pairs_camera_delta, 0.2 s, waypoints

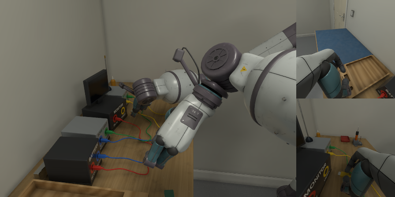R -56 71 1110, -35 72 60, 45 -43 78, 3, tips 24 41 133, 27 72 136, 9 56 79. L 9 124 539, -44 59 68, 34 -59 73, 10, tips 24 -37 134, 26 -80 135, 9 -55 93. Base. Camera 594, -3 -90 -43

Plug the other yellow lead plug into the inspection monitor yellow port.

R: position x=-19 y=+0 z=+13 rotation rx=+0.3 ry=+3.0 rz=+1.1 grip=-3 thumb thumb_x=+4 thumb_y=+24 thumb_z=-13 index index_x=+5 index_y=-23 index_z=-15 middle middle_x=+0 middle_y=+0 middle_z=+0 | L: position x=+0 y=+0 z=+0 rotation rx=-0.1 ry=-0.1 rz=-0.1 grip=-1 thumb thumb_x=+0 thumb_y=+0 thumb_z=+0 index index_x=+0 index_y=+0 index_z=+0 middle middle_x=+0 middle_y=+0 middle_z=+0 | base forward=+0 left=+0 turn_left=+0.0
